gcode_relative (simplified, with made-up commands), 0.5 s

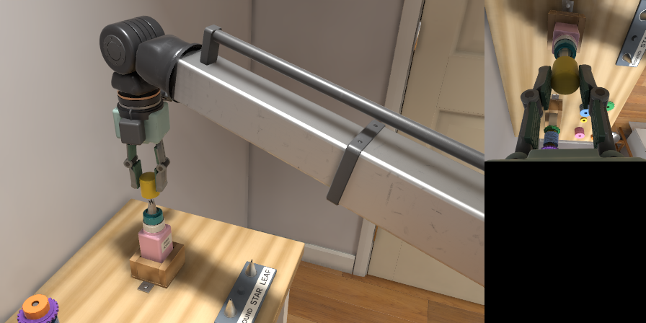R 917 -176 1028, 0 0 -100, -98 -18 0, 30. Base. Camera 533 348 1449, 33 -79 -52, -92 -39 1

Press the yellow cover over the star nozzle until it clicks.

G91 G1 X-0.1 Y0.0 Z-30.2 A0.0 B0.0 C0.0 S0.0
